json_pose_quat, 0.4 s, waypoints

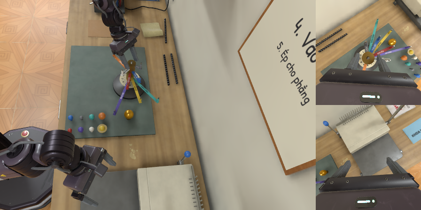R 596 -125 281, 47 -5 -88, -10 -99 1, 110. L 534 406 193, 46 -19 -87, -37 -93 0, 52. Base. Camera 672 -252 984, 3 52 -85, 96 22 16
{"right": {"position": [0.596, -0.125, 0.281], "rotation": [0.015, 0.968, -0.050, 0.246], "gripper": 0.110}, "left": {"position": [0.534, 0.406, 0.193], "rotation": [0.051, 0.949, -0.182, 0.254], "gripper": 0.052}, "base": [0.000, 0.000, 0.000]}

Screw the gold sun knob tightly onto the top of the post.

{"left": {"position": [0.535, 0.406, 0.212], "rotation": [0.048, 0.950, -0.178, 0.252]}}
